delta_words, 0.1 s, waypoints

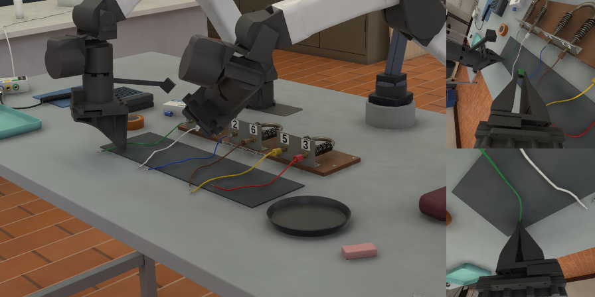R -212 458 1356, -6 100 -2, 31 0 -95, 0. L -30 357 1248, -43 58 69, 67 72 -18, 11. Camera 1293, -1 33 94, 100 4 0

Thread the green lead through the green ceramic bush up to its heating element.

R right 0 tipnear 1 L down 1 tipaway 0 close 3
